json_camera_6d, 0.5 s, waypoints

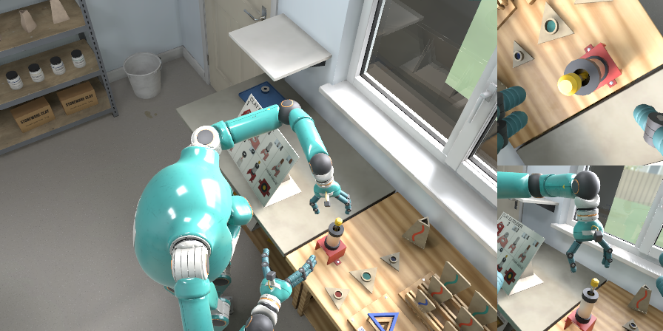R 118 272 1351, 38 -67 64, 89 9 -44, 126, tips 0 -75 146, 12 74 147, -12 74 147. L 298 158 1638, 28 69 66, -95 10 29, 90, tips 0 54 145, 12 -53 146, -12 -53 146. Base. Camera 1665, 1 -63 -78
{"right": {"position": [0.118, 0.272, 1.351], "rotation": [-0.237, -0.739, -0.630, 0.893, 0.090, -0.441], "gripper": 0.126, "thumb": [0.000, -0.075, 0.146], "index": [0.012, 0.074, 0.147], "middle": [-0.012, 0.074, 0.147]}, "left": {"position": [0.298, 0.158, 1.638], "rotation": [-0.138, 0.713, -0.688, -0.951, 0.099, 0.293], "gripper": 0.090, "thumb": [0.000, 0.054, 0.145], "index": [0.012, -0.053, 0.146], "middle": [-0.012, -0.053, 0.146]}, "base": [0.000, 0.000, 0.000]}

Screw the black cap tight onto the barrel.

{"done": true}
